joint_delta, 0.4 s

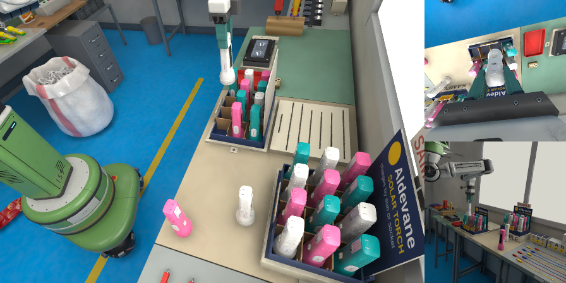R joints 44 105 -100 115 100 -75 91, 827 36 286, 0 -1 -100, 38 93 -1, 38. Torso joints 518. Base. Camera 786 -618 630, -5 63 -78, 99 -6 -11

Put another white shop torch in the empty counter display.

R479425414488396553518462 T501 B500500500
